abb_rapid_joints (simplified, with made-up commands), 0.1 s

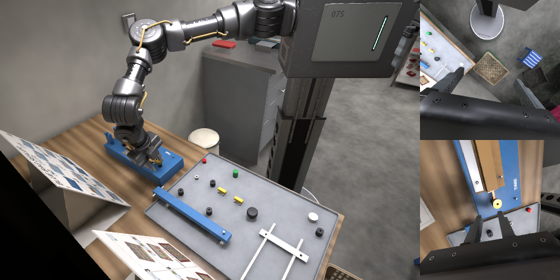R joints 78 75 -108 73 -76 14 31, 320 -632 105, -25 16 -95, -80 52 30, 34. L joints 136 20 -87 140 -64 41 -140, 295 113 466, 0 0 -100, 0 100 0, 110. Torso joints 891. Camera 922 -393 714, -77 -5 -64, -5 100 -2
T_ROB_R: MoveAbsJ [77.6,75.0,-107.7,73.2,-75.7,14.4,30.7], v10, fine, tool0;
T_ROB_R: g_MoveTo 33.9;
T_ROB_L: MoveAbsJ [136.1,20.3,-87.5,139.6,-64.0,40.7,-139.9], v10, fine, tool0;
T_ROB_L: g_MoveTo 110.0;
Set_torso [890.6];

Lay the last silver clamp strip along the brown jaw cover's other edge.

T_ROB_R: MoveAbsJ [76.7,72.8,-103.8,84.7,-73.8,9.4,44.9], v500, fine, tool0;
T_ROB_L: MoveAbsJ [136.1,20.4,-87.4,139.7,-63.9,40.6,-139.8], v10, fine, tool0;
